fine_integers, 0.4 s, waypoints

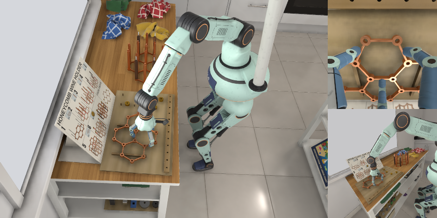R 465 343 32, 0 0 -100, 66 75 0, 94, tips 0 -57 147, 47 27 146, -48 27 147. Base. Camera 570 1184 1189, -14 -65 -75, -99 15 6
46485,34323,3224,-11092,-29364,-9,9437,0,-5682,14661,4664,2685,14623,-4774,2716,14657,0,0,0

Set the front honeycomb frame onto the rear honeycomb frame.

46457,34115,5925,-11103,-29368,-3,7937,0,-2217,14071,263,136,13123,-462,267,13274,0,-3,0
